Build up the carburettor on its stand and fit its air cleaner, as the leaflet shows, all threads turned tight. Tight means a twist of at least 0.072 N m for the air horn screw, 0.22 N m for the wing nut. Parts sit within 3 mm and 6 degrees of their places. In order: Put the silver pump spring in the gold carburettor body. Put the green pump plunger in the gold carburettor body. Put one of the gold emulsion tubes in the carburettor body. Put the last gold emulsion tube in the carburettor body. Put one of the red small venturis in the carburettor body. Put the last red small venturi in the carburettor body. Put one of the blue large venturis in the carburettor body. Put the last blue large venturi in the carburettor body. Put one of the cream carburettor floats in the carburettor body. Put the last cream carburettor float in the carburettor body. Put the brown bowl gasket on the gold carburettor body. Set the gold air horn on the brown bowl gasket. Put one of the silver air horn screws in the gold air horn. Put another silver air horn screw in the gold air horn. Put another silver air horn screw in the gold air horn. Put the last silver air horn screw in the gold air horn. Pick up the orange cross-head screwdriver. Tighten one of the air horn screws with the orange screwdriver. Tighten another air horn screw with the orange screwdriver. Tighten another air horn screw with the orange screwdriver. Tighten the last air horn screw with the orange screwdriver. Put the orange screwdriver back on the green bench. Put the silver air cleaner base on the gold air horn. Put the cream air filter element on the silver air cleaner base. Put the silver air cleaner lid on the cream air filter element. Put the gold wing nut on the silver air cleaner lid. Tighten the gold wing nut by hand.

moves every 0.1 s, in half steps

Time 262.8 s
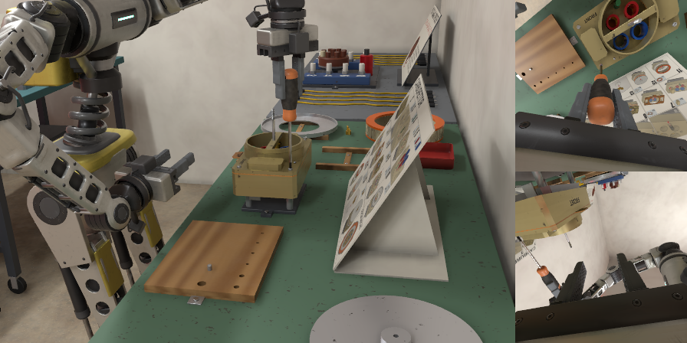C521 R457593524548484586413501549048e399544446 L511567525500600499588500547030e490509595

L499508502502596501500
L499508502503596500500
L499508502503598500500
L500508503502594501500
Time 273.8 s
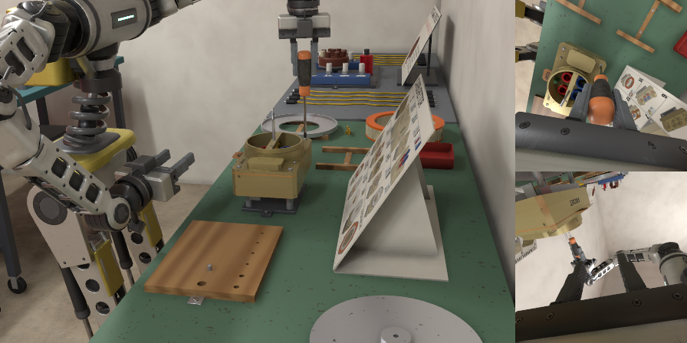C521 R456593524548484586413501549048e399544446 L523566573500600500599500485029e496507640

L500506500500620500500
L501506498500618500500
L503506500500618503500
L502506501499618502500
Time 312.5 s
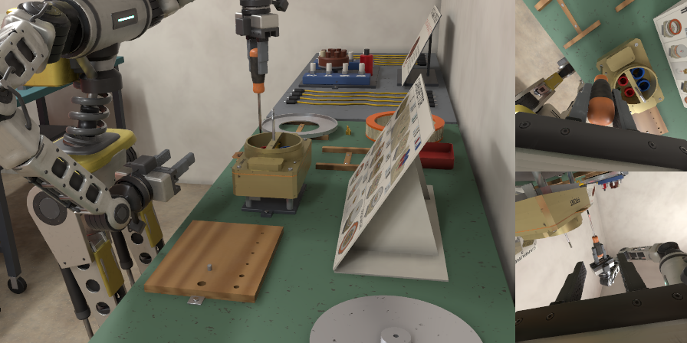C521 R457593524548484586413501549048e399544446 L497565580500600500561500421029e492505652

L500500500500384500500e493480499
L500500500500384500500
L500500500500384500500
L499500502500384500500e488476498
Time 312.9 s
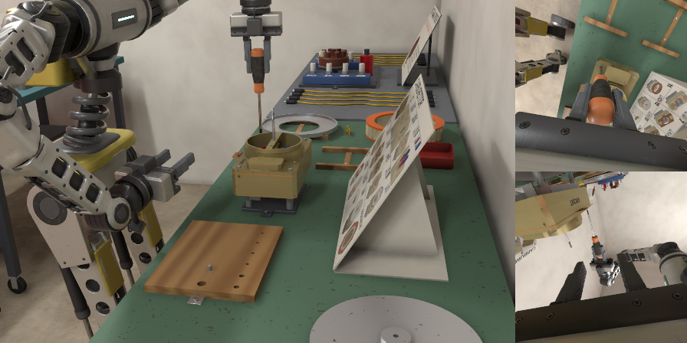C521 R457593524548484586413501549048e399544446 L497565580500600500600500497029e490501651

L499498502498384499500
L498498499498384499500
L498500499500384500500e489474494
L500500500500384500500
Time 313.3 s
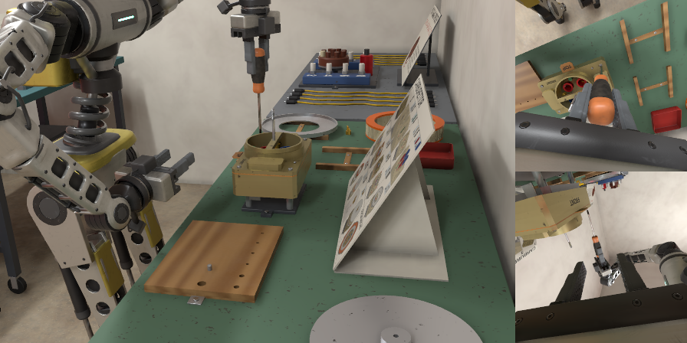C521 R457593524548484586413501549048e399544446 L497565580500600500565500576029e488495650

L500500500500384500500
L500500500500384500500e486472489
L501498498500384500500
L500498500500384500500
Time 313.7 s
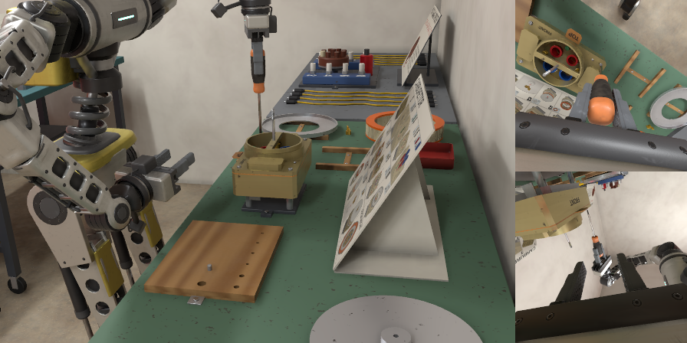C521 R457593524548484586413501549048e399544446 L497565580500600500482500598029e485489648

L500500500500384500500e480470486
L500502500500392500500
L500506500500434500500
L500512500500486500500
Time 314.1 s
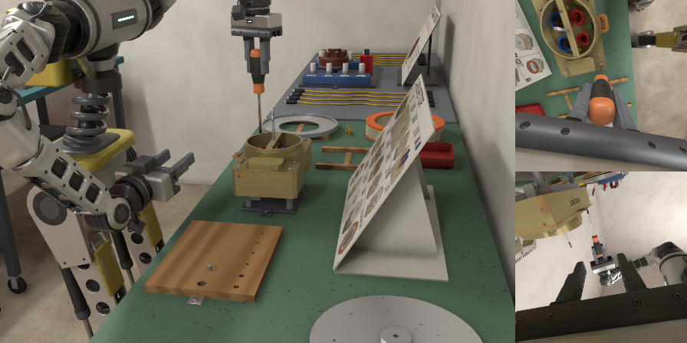C521 R456593524548484586413501549048e399544446 L497566580500600500421500562029e482484645

L500512500500546500500
L499506502500592500500
L500504503500612500500e518528512
L500504503502618501500
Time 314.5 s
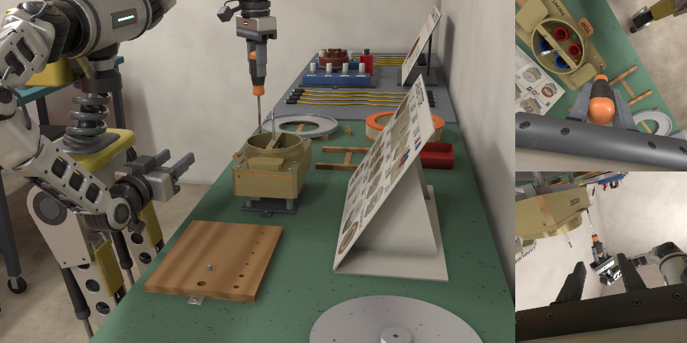C521 R457593524548484586413501549048e399544446 L497567580500600499466501594029e485489647

L499504502500620500500
L500504503500618500500
L500504503502618501500e513526506
L502504501503618500500
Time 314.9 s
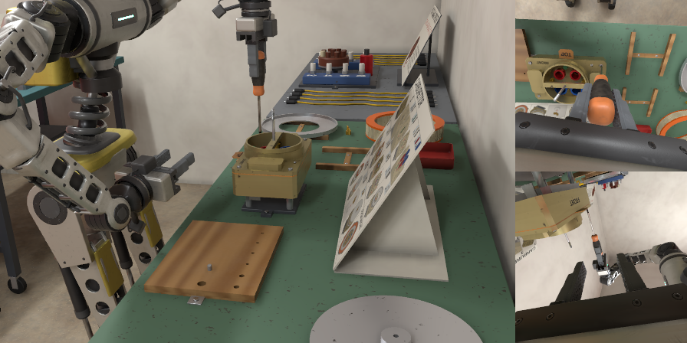C521 R457593524548484586413501549048e399544446 L497567580500600499552501585029e488495650

L499506502501618498500
L500506503500618500500e511524506
L502506501500618500500
L502506501503618500500
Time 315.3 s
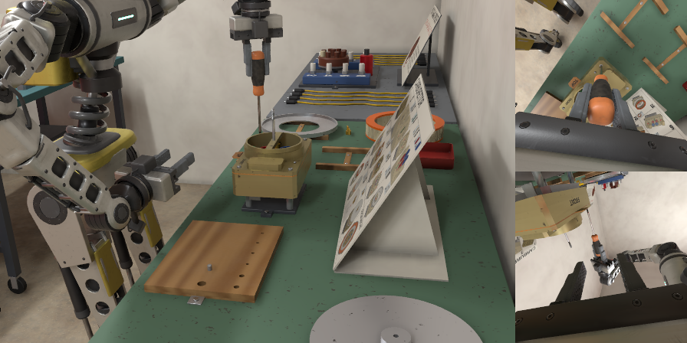C521 R457593524548484586413501549048e399544446 L497567580500600499599500514029e490500651

L502506501501618498500e509522502
L503506503500618500500
L502506501500618500500
L502506501501618498500e506518502
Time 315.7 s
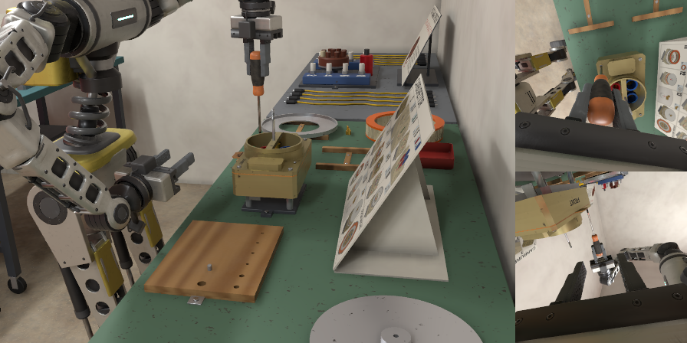C521 R456593524548484586413501549048e399544446 L497567580500600500573500432029e492505652

L502506501501618498500
L502506501500618500500
L502506501500618500500e506518502
L502506501500618500500
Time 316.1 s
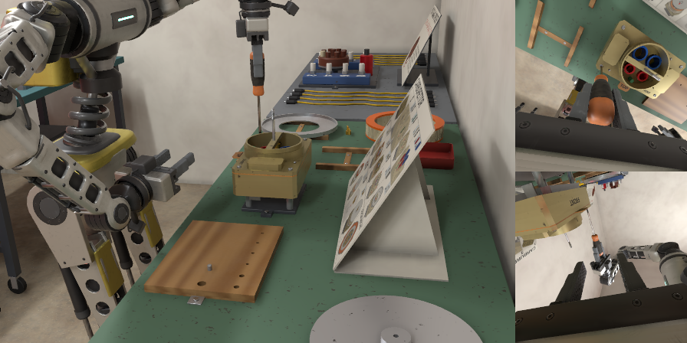C521 R457593524548484586413501549048e399544446 L497567580500600499493499400029e493508652

L500506500501618498500
L500506500501610498500e504514498
L502506501500568500500
L502506501500524500500
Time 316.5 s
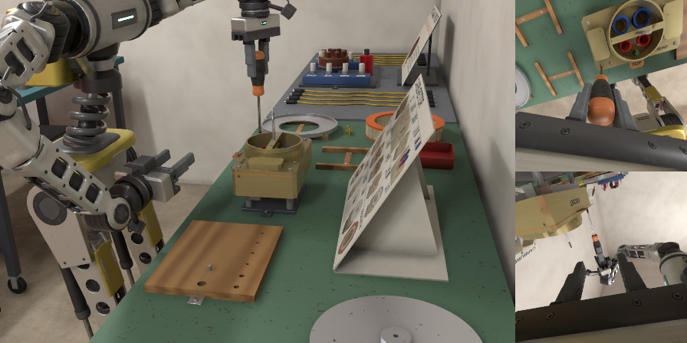C521 R456593524548484586413501549048e399544446 L497567580500600500429500430029e494511652

hold
hold
L500498500
L500490500500494500500
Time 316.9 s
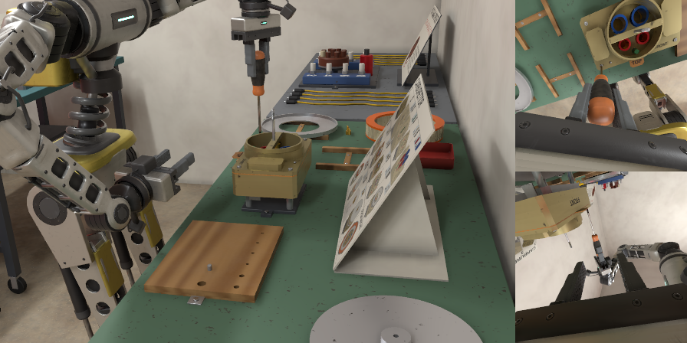C521 R457594524548484586413501549048e399544446 L497566580500600500428500431029e494511652

L500490500500452500500
L500494500500406500500
L502498501500388500500e494480498
L502500501500386500500
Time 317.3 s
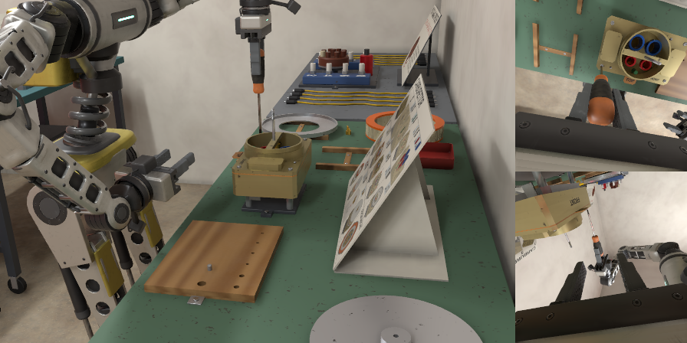C521 R457593524548484586413501549048e399544446 L497565580500600500488500401029e493508652

L500500500500384500500
L500500500500384500500e494480498
L500500500500384500500
L500498500500384500500
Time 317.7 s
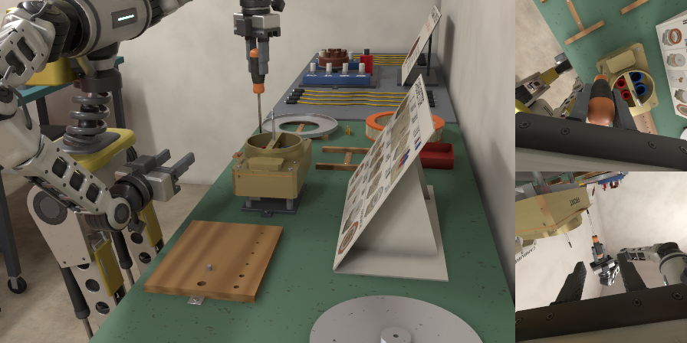C521 R457593524548484586413501549048e399544446 L497565580500600500569500428029e492504652

L500498500500384500500e491478498
L500500500498384499500
L500500500498384499500
L499500502500384500500e490476497
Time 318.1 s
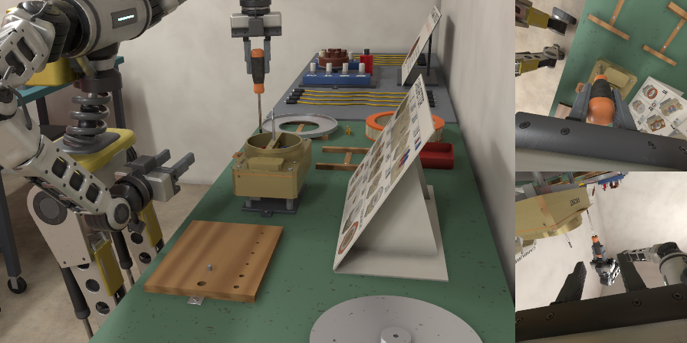C521 R457593524548484586413501549048e399544446 L497565580500600500600500508029e490500651

L500498500500384500500
L498498499500384500500
L498500499500384500500e488474493
L500500500500384500500
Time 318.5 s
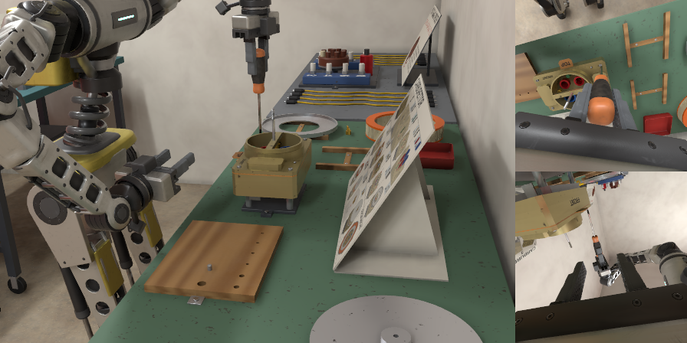C521 R457593524548484586413501549048e399544446 L497565580500600500556500583029e488494650

L500500500500384500500
L500500500500384500500e483470489
L500498500500384500500
L498498499500384500500
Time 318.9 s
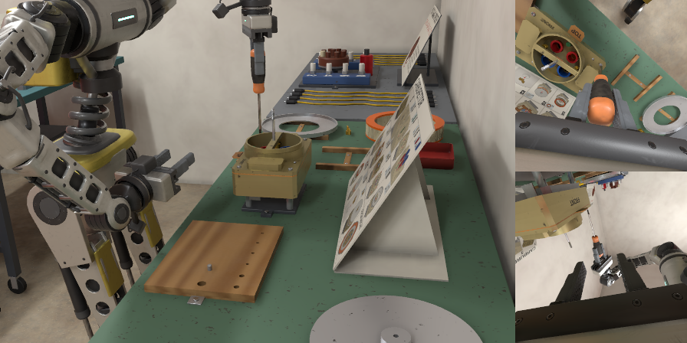C521 R457593524548484586413501549048e399544446 L497565580500600500471500596029e484488648

L500500500500384500500
L500502500500392500500e480468484
L500508500500434500500
L500512500500486500500
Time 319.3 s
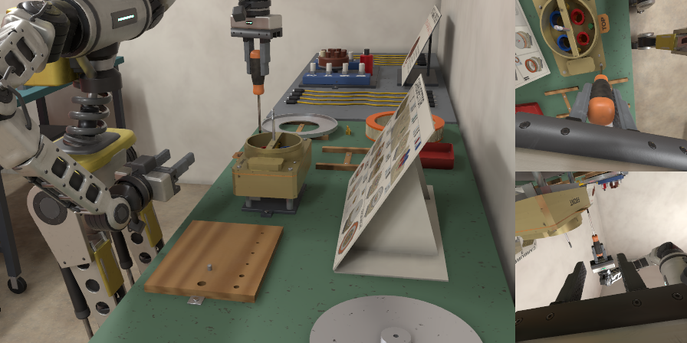C521 R457593524548484586413501549048e399544446 L497566580500600500421500561029e481483644

L500510500500546500500
L499506502501592498500
L499506502500614500500
L500506503502618501500
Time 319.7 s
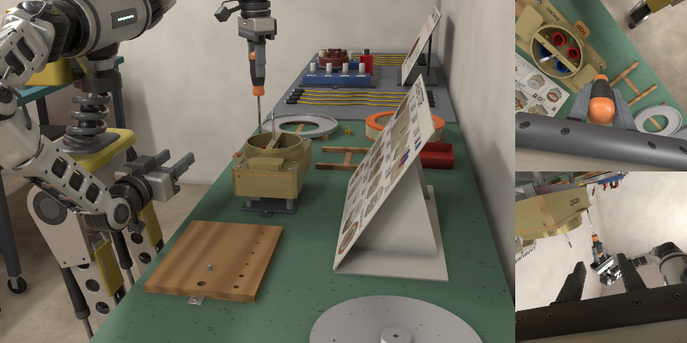C521 R457593524548484586413501549048e399544446 L497567580500600500477501597029e484488647

L500506503502618501500e517530511
L500506503502618501500
L500506503500618500500
L500506503500618500500e512526510
